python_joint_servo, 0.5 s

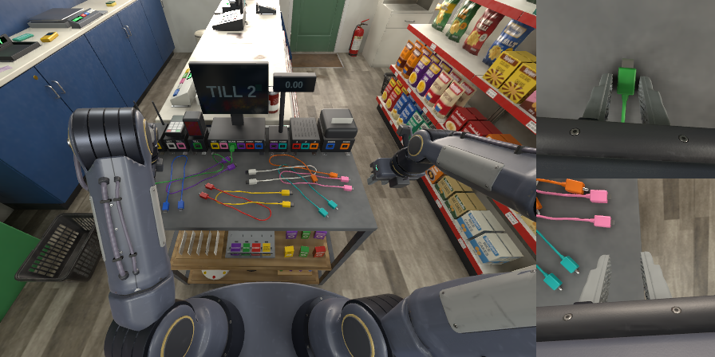R joints -9 3 -22 113 -19 42 -5, 429 -331 1010, 34 0 -94, 0 -100 0, 31. L joints -11 46 -45 81 -7 53 87, 509 428 897, -7 29 -96, 97 24 0, 28. Torso joints 498. Base. Head 0 52. Camera 48 0 1505, 62 0 -79, 0 -100 0
right.servo_j([-0.158, 0.048, -0.385, 1.964, -0.334, 0.732, -0.079])
right.gripper.move(0.031)
left.servo_j([-0.190, 0.795, -0.781, 1.417, -0.116, 0.919, 1.524])
left.gripper.move(0.028)
torso.move(0.498)
base.move(0.000, 0.000, 0.000)
head.move(-0.002, 0.902)

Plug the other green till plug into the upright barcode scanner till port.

left.servo_j([-0.190, 0.795, -0.781, 1.416, -0.116, 0.921, 1.524])
left.gripper.move(0.000)
head.move(-0.003, 0.899)
